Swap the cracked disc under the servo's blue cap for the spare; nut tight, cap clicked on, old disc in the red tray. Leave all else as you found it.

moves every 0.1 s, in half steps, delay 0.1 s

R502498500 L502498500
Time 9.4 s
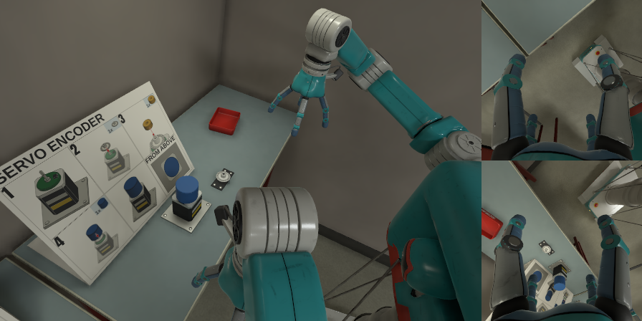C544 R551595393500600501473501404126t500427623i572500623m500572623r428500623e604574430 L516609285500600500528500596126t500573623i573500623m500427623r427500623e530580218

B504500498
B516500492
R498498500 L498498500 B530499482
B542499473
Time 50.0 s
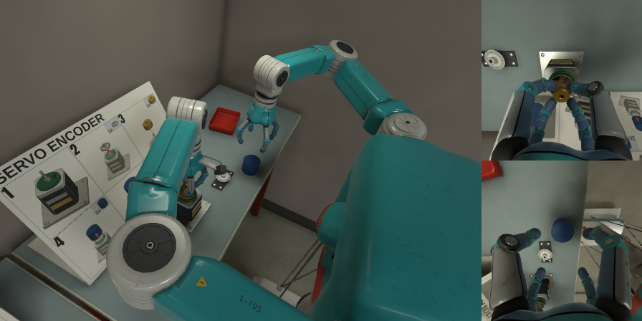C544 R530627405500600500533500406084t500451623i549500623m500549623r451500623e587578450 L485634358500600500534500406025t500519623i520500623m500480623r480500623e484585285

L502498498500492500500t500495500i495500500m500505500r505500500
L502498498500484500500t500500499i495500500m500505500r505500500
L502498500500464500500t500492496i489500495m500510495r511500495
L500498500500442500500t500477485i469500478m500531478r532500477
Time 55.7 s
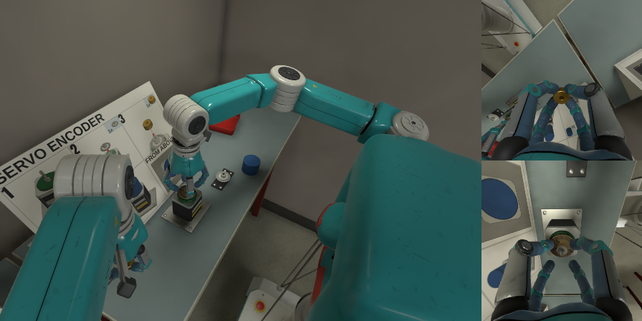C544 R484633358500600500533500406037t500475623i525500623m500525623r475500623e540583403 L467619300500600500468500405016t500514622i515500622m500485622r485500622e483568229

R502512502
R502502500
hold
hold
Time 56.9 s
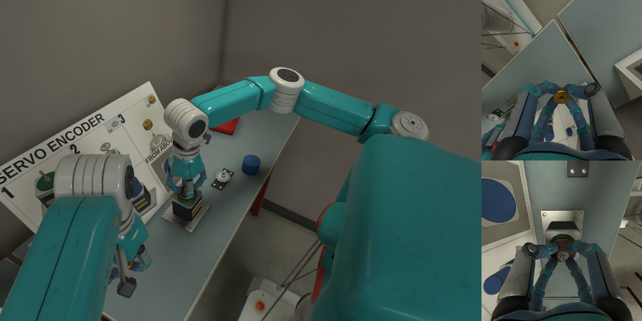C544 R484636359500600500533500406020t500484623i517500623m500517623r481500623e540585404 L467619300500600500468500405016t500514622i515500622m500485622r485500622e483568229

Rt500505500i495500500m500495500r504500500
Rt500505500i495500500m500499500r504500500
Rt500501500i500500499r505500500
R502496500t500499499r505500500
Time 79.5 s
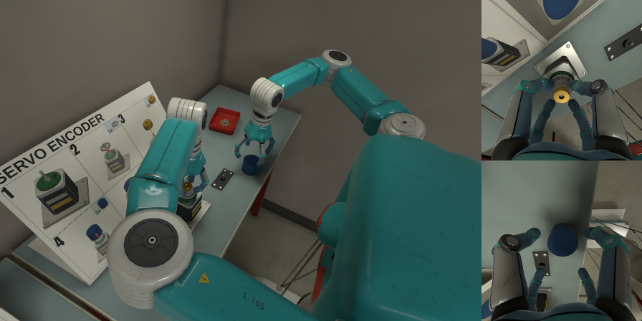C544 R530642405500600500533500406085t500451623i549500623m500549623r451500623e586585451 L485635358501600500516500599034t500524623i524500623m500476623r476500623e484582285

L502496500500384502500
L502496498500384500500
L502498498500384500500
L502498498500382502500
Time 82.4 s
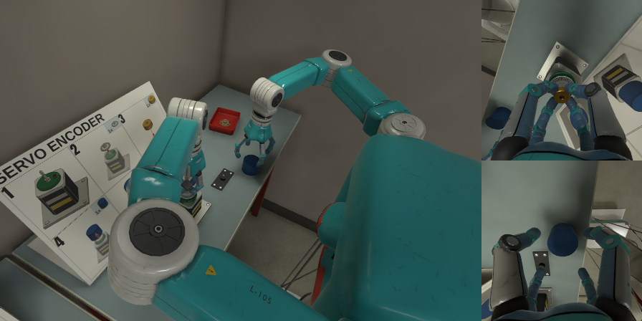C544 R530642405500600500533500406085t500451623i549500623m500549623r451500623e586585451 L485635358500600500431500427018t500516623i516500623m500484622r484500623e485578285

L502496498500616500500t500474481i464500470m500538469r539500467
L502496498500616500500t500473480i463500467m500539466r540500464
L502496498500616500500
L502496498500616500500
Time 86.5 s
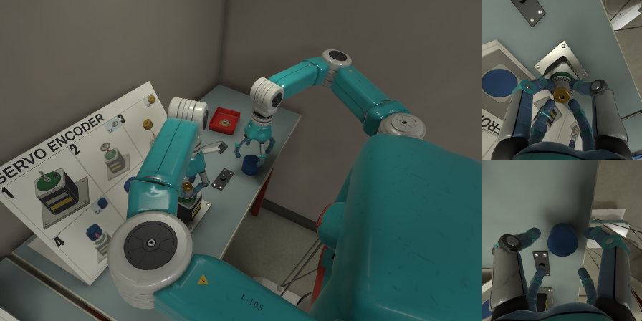C544 R530642405500600500533500406085t500451623i549500623m500549623r451500623e586585451 L485635358500600500599500489035t500524623i524500623m500476623r476500623e484584285

L502496500500384500500
L502496500500384500500
L502498498500384502500
L500498498500382502500
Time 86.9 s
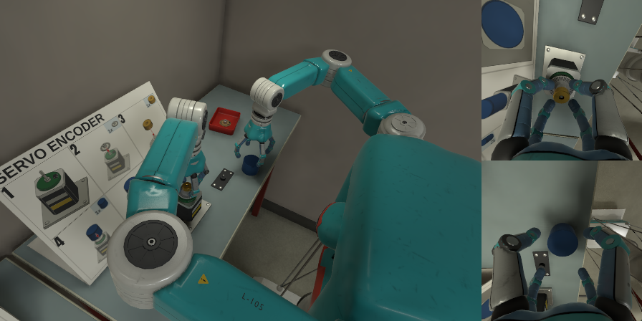C544 R530642405500600500533500406085t500451623i549500623m500549623r451500623e586585451 L485635358500600500580500560035t500524623i524500623m500476623r476500623e484583285

L502496498502382500500
L502496500502384500500
L502496500500384500500
L502496500500384500500
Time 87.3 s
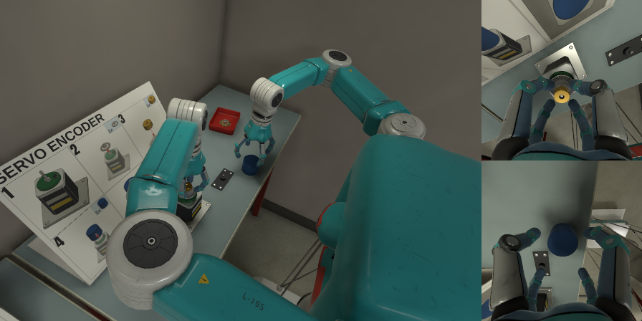C544 R530642405500600500533500406085t500451623i549500623m500549623r451500623e586585451 L485635358500600500496500600035t500524623i524500623m500476623r476500623e484582285

L502498498500382502500
L500498498500382502500
L500498500500384500500
L502496500500384500500
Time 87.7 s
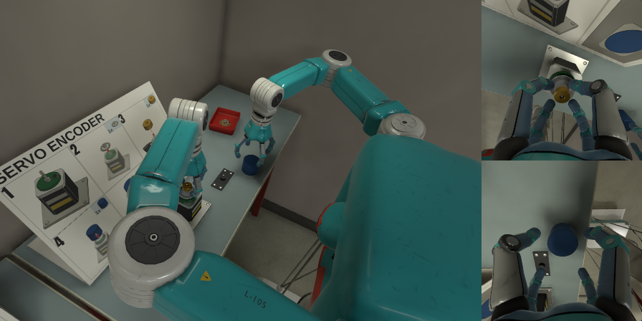C544 R530642405500600500533500406085t500451623i549500623m500549623r451500623e586585451 L485635358500600500421500561035t500524623i524500623m500476623r476500623e484581285

L502496498500382500500
L502496498502384500500
L502498498502384502500
L502498500500384500500
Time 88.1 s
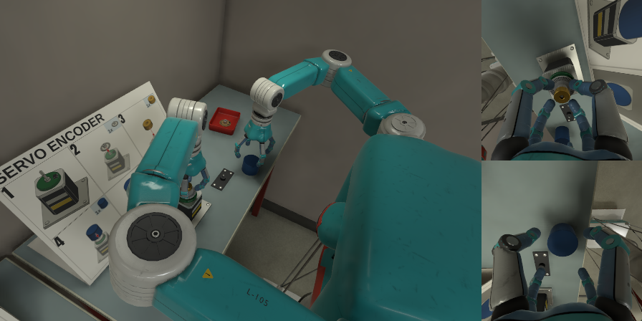C544 R530642405500600500533500406085t500451623i549500623m500549623r451500623e586585451 L485635358500600500402500480035t500524623i524500623m500476623r476500623e484579285

L502496500500382500500
L500496500500382500500
L500496498500390500500
L502496498500432500500
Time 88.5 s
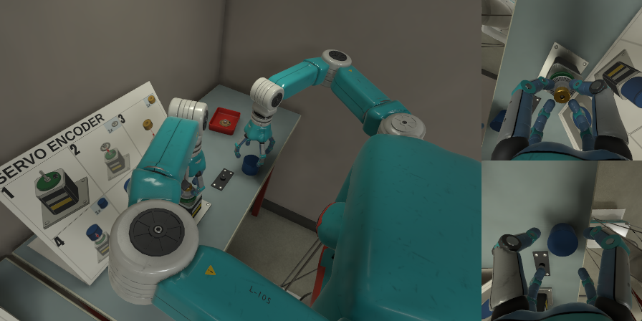C544 R530642405500600500533500406085t500451623i549500623m500549623r451500623e586585451 L485635358500600500451500413035t500524623i524500623m500476623r476500623e485577285

L502498498500474500500
hold
hold
L500496500500502500500t500496500i497500500m500504500r504500500
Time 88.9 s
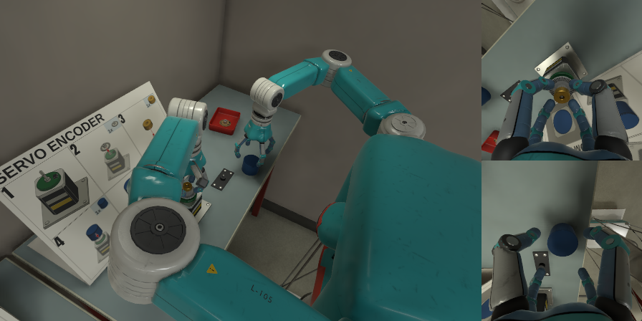C544 R530642405500600500533500406085t500451623i549500623m500549623r451500623e586585451 L485635358500600500470500404035t500524623i524500623m500476623r476500623e485577285

L500496500500504500500t500495500i496500500m500505500r505500500
L502496500500504500500t500495500r505500500
L502498500500506500500t500495500i496500500m500505500r505500500
L502498500500510502500t500495500i496500500m500505500r505500500
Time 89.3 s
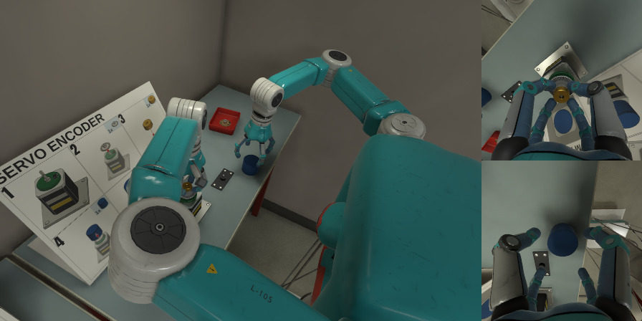C544 R530642405500600500533500406085t500451623i549500623m500549623r451500623e586585451 L485635358500600500468500405026t500519623i520500623m500480623r480500623e485577286

L502498498500516502500t500495500i496500500m500505500r505500500
L502496498500534500500t500501500i496500500m500505500r505500500
L502498500500558498500t500499499i499500500m500501499r502500499
L502498500500584500500t500483491i478500488m500524486r524500486
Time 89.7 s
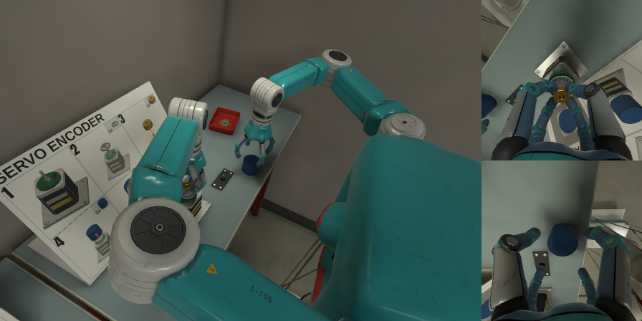C544 R530642405500600500533500406085t500451623i549500623m500549623r451500623e586585451 L485635358500600500455500411021t500517624i518500623m500482624r483500624e485577285

L502498498500604500500t500469477i462500467m500539465r539500465
L502496498500614500500t500462466i455500449m500545448r545500447
L502496498500616500500
L502494498500616500500i457500452r544500450
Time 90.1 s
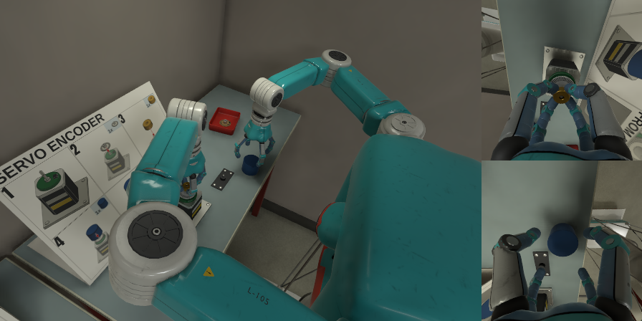C544 R530642405500600500533500406085t500451623i549500623m500549623r451500623e586585451 L485635358500600500407500462017t500515622i515500622m500485622r485500622e484579285

L502494498500616500500t500465468m500544450
L502494498500616500500
L502494498500616500500
L502494498500616500500
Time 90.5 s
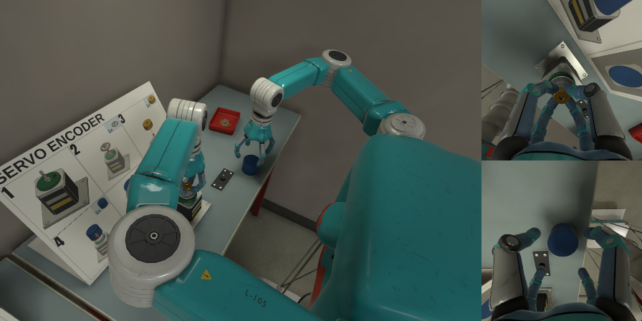C544 R530642405500600500533500406085t500451623i549500623m500549623r451500623e586585451 L485635358500600500416500554016t500514622i515500622m500485622r485500622e484581285

L502494498500616500500
L502494498500616500500
L502494498500616500500
L500494498500616500500
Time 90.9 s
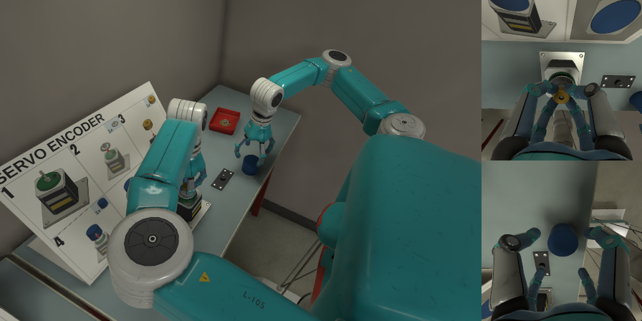C544 R530642405500600500533500406085t500451623i549500623m500549623r451500623e586585451 L485635358500600500486500599016t500514622i515500622m500485622r485500622e484582285

L500494498500616500500
L500494498500616500500
L500494498500614500500
L500496498500614500500
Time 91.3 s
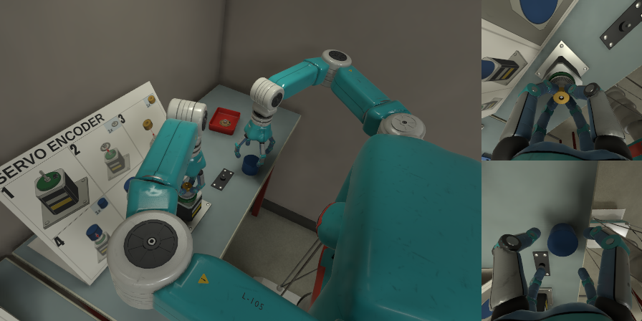C544 R530642405500600500533500406085t500451623i549500623m500549623r451500623e586585451 L485635358500600500566500575016t500514622i515500622m500485622r485500622e484584285

L500496500500616500500
L500494500500616500500
L500494500500616500500
L500496500500616500500
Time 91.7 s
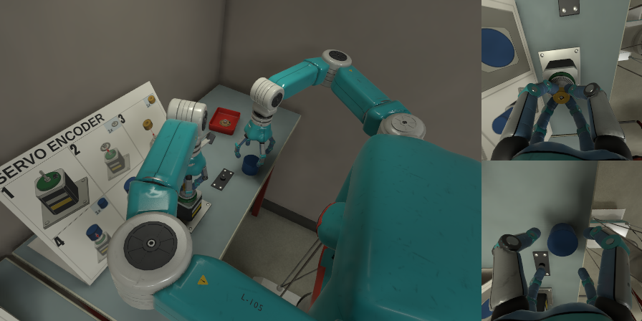C544 R530642405500600500533500406085t500451623i549500623m500549623r451500623e586585451 L485635358500600500600500500016t500514622i515500622m500485622r485500622e484584285

L500496500500616500500
L500494500500616500500
L502496500500616500500
L502496500500616500500
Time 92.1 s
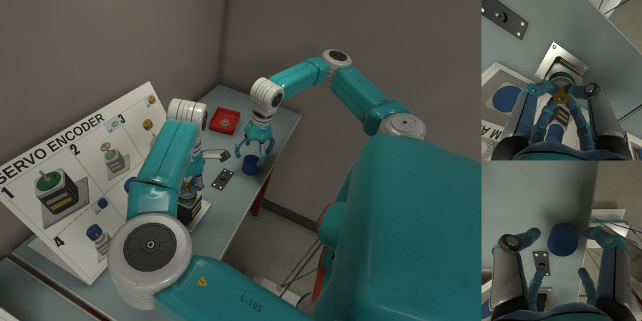C544 R530642405500600500533500406085t500451623i549500623m500549623r451500623e586585451 L485635358500600499573499432016t500514622i515500622m500485622r485500622e484585286

L502496500500608500500
L502496500500568500500t500468474i460500460m500542458r541500458
L502494500500526500500t500472480i464500469m500538468r537500468
Lt500471479i463500467m500539466r538500466
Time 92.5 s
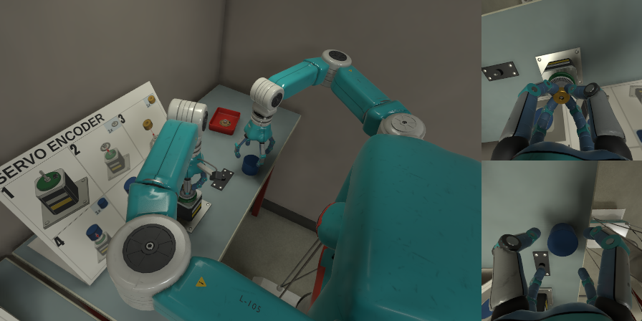C544 R530642405500600500533500406085t500451623i549500623m500549623r451500623e586585451 L485635358500600500509500400016t500515622i515500622m500485622r485500622e484585285

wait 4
L502494500
hold
hold
L502494500502498500500t500484491i478500486m500523486r523500486
L502494500502496500500t500499500i499500500m500501500r501500500
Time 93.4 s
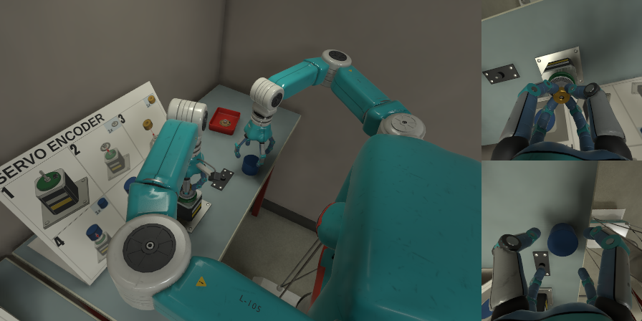C544 R530642405500600500533500406085t500451623i549500623m500549623r451500623e586585451 L485635358500600500509500400017t500515622i516500622m500485622r485500622e484585285

L502494500500492500500t500501500i501500500m500499500r499500500
L502494500500484500500t500502500i502500500m500498500r498500500
L502496500500468500500t500503499i503500499m500497499r497500499
L502496498500448500500t500505499i506500499m500494499r494500499
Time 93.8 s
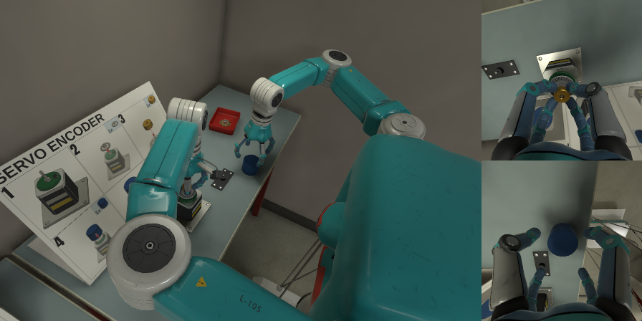C544 R530642405500600500533500406085t500451623i549500623m500549623r451500623e586585451 L485635358500600500522500402023t500519623i518500622m500482623r482500623e484585285

L502498498500420500500t500506499i506500500m500494500r494500499
L500498498500398500500t500504500i504500501r495500500
L500498500500386500500r497500501
L502498500500384500500i501500501r499500501
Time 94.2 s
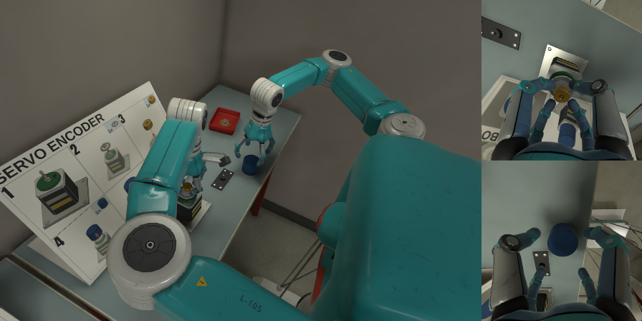C544 R530642405500600500533500406085t500451623i549500623m500549623r451500623e586585451 L485635358500600500580500439034t500524623i524500623m500477623r476500622e484585285

L502498498500384500500
L502496498500384502500
L502496498500382502500
L502498500502382500500
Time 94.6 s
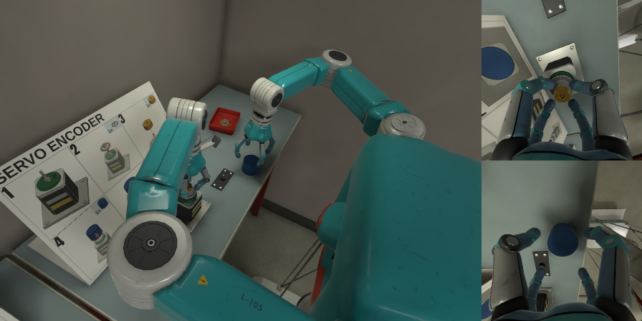C544 R530642405500600500533500406085t500451623i549500623m500549623r451500623e586585451 L485635358500600500598500521034t500524623i524500623m500476623r476500623e484584286

L500498500502384500500
L500498498500384500500
L502496498500384500500
L502496498500384500500
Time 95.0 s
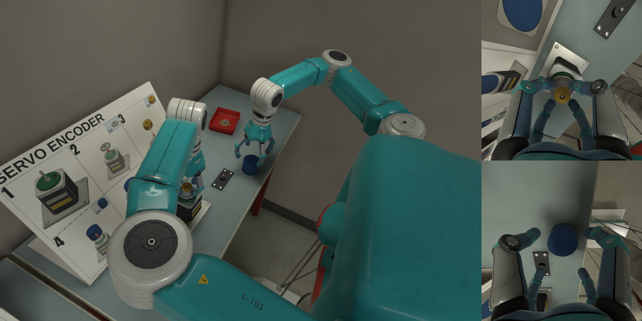C544 R530642405500600500533500406085t500451623i549500623m500549623r451500623e586585451 L485635358500600500548500588034t500524623i524500623m500476623r476500623e484583285

L502496500500382502500
L502498500500382502500
L502498500502384500500
L502496498502384500500
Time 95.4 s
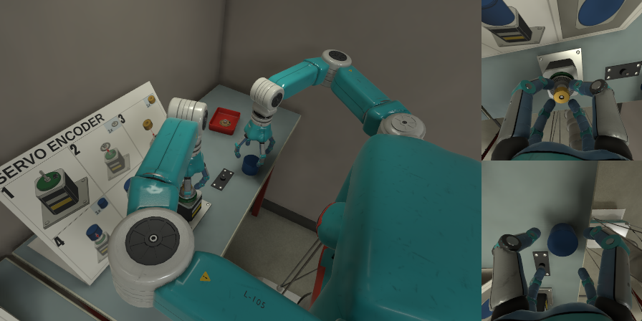C544 R530642405500600500533500406085t500451623i549500623m500549623r451500623e586585451 L485635358500600500465500594034t500524623i524500623m500476623r476500623e484582285

L502496498500382500500
L502496500500382500500
L500498500500384500500
L500498498500384500500
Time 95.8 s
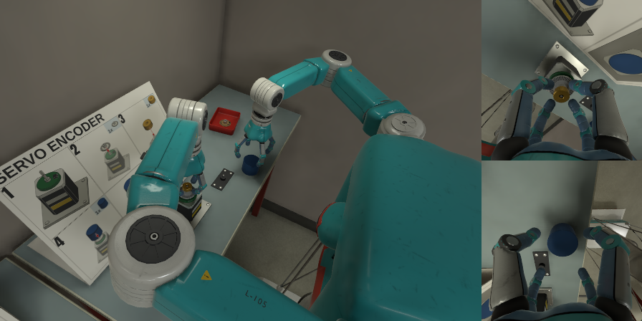C544 R530642405500600500533500406085t500451623i549500623m500549623r451500623e586585451 L485635358500600500406500534034t500524623i524500623m500476623r476500623e484580285

L502496498500384500500
L502496500500384500500
L502496500500382500500
L502498498500382500500
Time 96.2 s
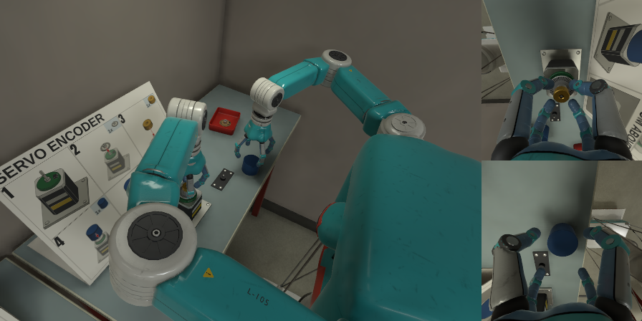C544 R530642405500600500533500406085t500451623i549500623m500549623r451500623e586585451 L485635358500600500413500450034t500524623i524500623m500476623r476500623e484579285

L500498498500384502500
L500496500500392502500
L502496500500432500500
L502496498500474500500
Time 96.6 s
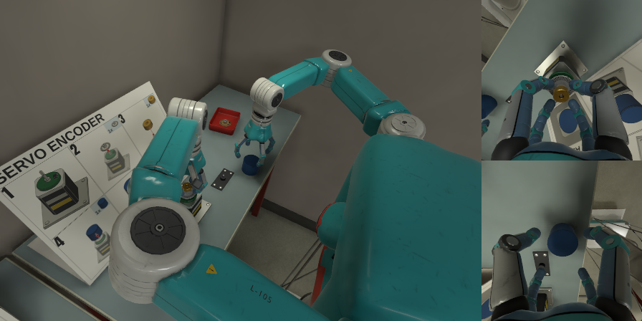C544 R530642405500600500533500406085t500451623i549500623m500549623r451500623e586585451 L485635358500600500467500406034t500524623i524500623m500476623r476500623e485577286

L502498498
hold
Lt500497501i496500500m500503501r504500500
Lt500496501i495500500m500504501r505500500
L500498498500502500500t500496500i495500500m500504500r505500500
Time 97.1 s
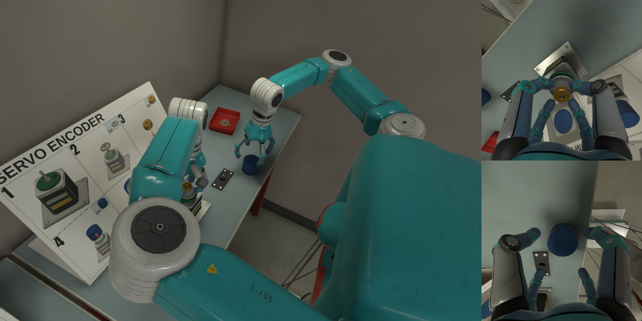C544 R530642405500600500533500406085t500451623i549500623m500549623r451500623e586585451 L485635358500600500469500405032t500523623i523500623m500477623r477500623e485577286

L500498498500504500500t500494500i495500500m500506500r505500500
L500496500500506500500t500494500i495500500m500506500r505500500
L502496500500508500500t500495500i495500500r505500500
L502498500500514500500t500499500i499500500m500501500r506500500
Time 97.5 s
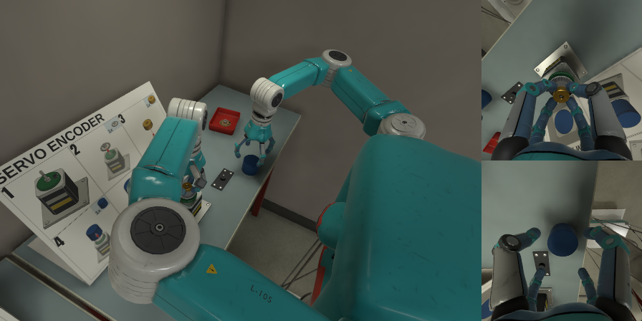C544 R530642405500600500533500406085t500451623i549500623m500549623r451500623e586585451 L485635358500600500466500406021t500517624i518500624m500482624r483500623e485577286

L502498500500534500500t500491496i488500495m500512495r511500495
L502498498500558500500t500476484i467500477m500533476r531500477
L502498498500586500500t500465471i456500456m500544456r542500456
L502496498500606500500t500470477i461500465m500540464r538500465
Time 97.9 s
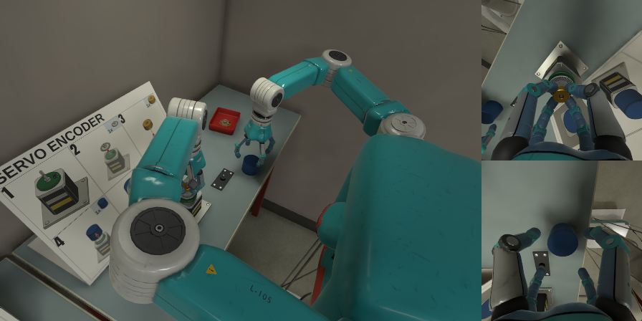C544 R530642405500600500533500406085t500451623i549500623m500549623r451500623e586585451 L485635358500600500438500422017t500515623i516500623m500484623r485500623e485578285

L502496498500614500500t500469475i459500461m500542460r540500461
L502496498500616500500t500471478i461500465m500540464r538500465
L502496498500616500500t500468473i458500458m500543457r541500458
L502496498500616500500t500465469i456500452m500545451r543500452
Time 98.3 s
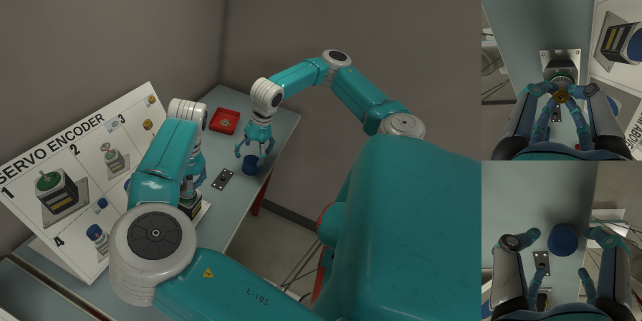C544 R530642405500600500533500406085t500451623i549500623m500549623r451500623e586585451 L485635358500600500401500483017t500515622i516500623m500484623r486500622e484580285

L502496498500616500500t500464468i455500449m500545448r544500449
L502496498500614500500
L500496498500614500500t500465467
L500496498500616500500
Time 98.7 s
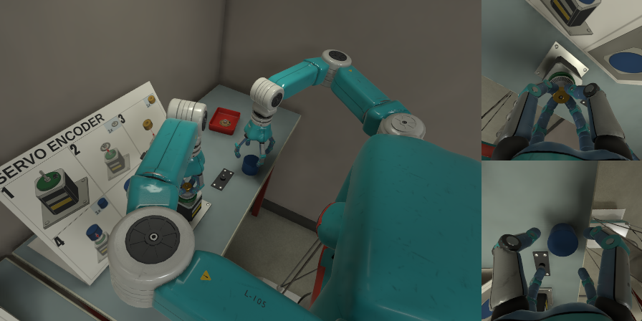C544 R530642405500600500533500406085t500451623i549500623m500549623r451500623e586585451 L485635358500600500429500571016t500514622i516500622m500485623r486500622e484582285

L500496498500616502500
L500494498500616502500
L500494498500616500500
L500496498500614500500
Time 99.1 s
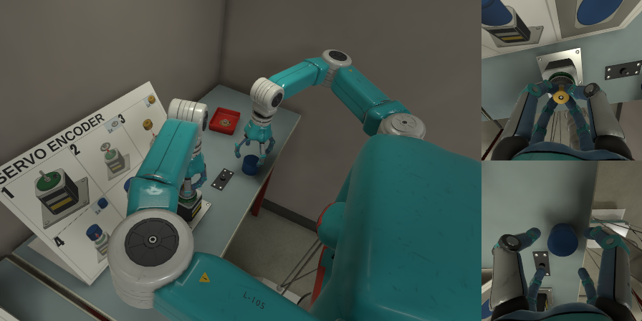C544 R530642405500600500533500406085t500451623i549500623m500549623r451500623e586585451 L485635358500600500508500600016t500514622i516500622m500484623r486500622e484583285

L500496498500616500500
L500496498500616500500
L500496500500614500500
L500496500500616500500
